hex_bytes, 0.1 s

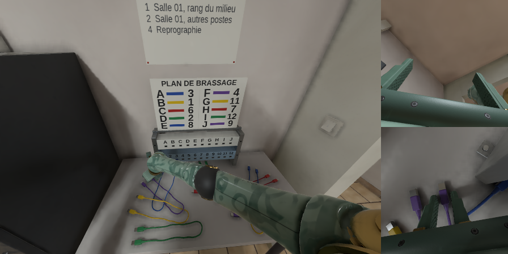R -218 629 462, -33 91 27, 64 1 77, 24. L -390 165 -78, 13 -99 6, 78 6 -63, 110. Base. Head -25 32. Camera 1466, 0 53 85, 100 0 0

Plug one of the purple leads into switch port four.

8017F78057F17EB7FBFFF800800800800800800000800800800800800
